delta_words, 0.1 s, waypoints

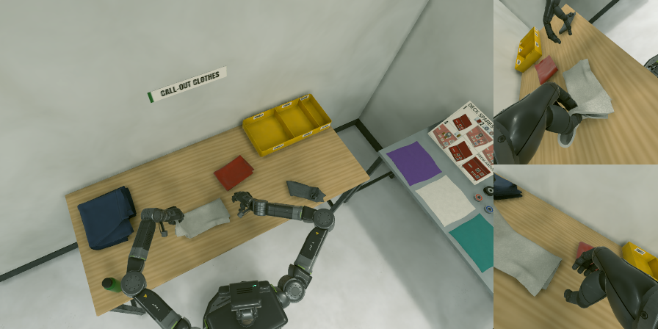R 10 1598 592, -25 97 -3, -51 -11 86, 44, tips 15 17 124, 21 76 125, 4 76 126, -13 76 121, -27 78 109. L -307 1589 486, -9 99 -6, -85 -10 -51, 2, tips 15 -41 122, 16 -58 125, 4 -58 124, -12 -53 122, -28 -55 109. Base. Camera 1736, 3 88 47, 100 -4 0

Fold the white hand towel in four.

R right 0t500500500i500499500m500500500r500500500l500500500 L right 0 close 2t506467482i503521491m501510495r500500500l500500500 B500501500
